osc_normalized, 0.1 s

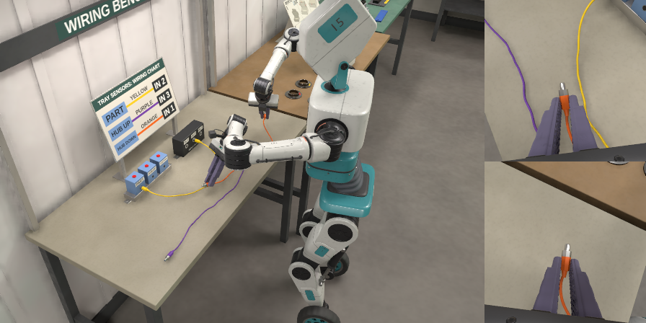R 384 -258 939, 5 -49 -87, -99 -10 0, 14. L 485 229 914, 31 41 -86, 79 -61 0, 14. Base. Camera -19 1506 2106, 22 -75 -62, -96 -28 0

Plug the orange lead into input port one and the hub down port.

[0.100, 0.108, 0.012, -0.002, -0.004, 0.132, 1.00, 0.056, -0.013, 0.013, 0.002, 0.001, -0.128, 1.00, 0.000, 0.000, 0.000]
